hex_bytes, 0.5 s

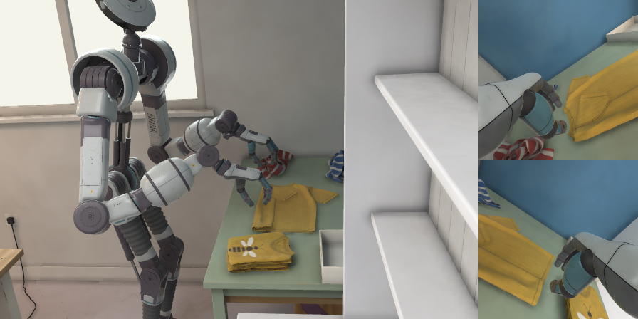R 14 777 1637, 26 97 -3, 96 -26 -12, 34, tips 21 31 153, 29 85 155, 6 85 154. L 65 780 2030, 25 97 -3, -96 25 12, 34, tips 22 -31 153, 30 -85 154, 6 -85 154. Base. Camera 1685, -2 35 94, 100 7 0

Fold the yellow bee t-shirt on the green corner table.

78B87A77687D805803B728008008008008008008008008007FB77577277C7FD7FDB65800800800800800800800800800800800800
